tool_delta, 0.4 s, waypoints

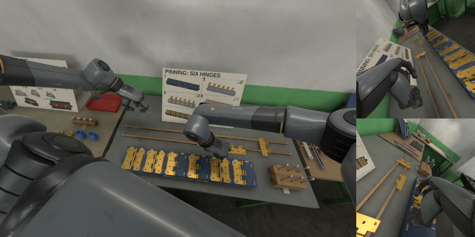R 167 581 243, 2 100 8, 96 1 -28, 17, tips 17 23 108, 26 69 110, 6 44 74, -13 41 66. L -190 496 407, -2 100 -7, -100 -2 -4, 15, tips 17 -24 108, 26 -68 109, 6 -44 75, -13 -40 67. Base. Head 26 54. Camera 676, 0 81 59, 100 0 0

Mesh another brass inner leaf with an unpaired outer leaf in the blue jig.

R562426552500500499501t500499500i500499500m500500501r500500501 L500500500500500500501t500501501i500500500m500500500r500500500 B500500500
